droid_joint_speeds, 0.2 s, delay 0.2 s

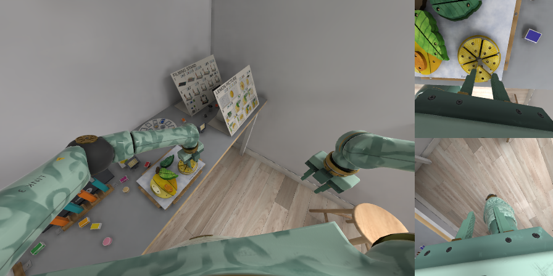R joints 48 97 -74 135 94 -79 -44, 249 -398 192, 0 -1 -100, -94 -34 1, 42. L joints 71 4 -103 64 99 -80 -58, 466 12 64, -1 0 -100, 56 -83 -1, 34. Torso joints 433. Base. Head -8 50. Camera 114 -12 665, 64 -9 -77, -14 -99 0

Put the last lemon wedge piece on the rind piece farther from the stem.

[0.00, 0.00, 0.00, 0.00, 0.00, 0.00, 0.01, 0.62, -0.02, 0.00, 0.00, -0.02, -0.01, 0.01, -0.02, 0.81, 0.000, 0.000, 0.000, 0.00, 0.00, 0.00]
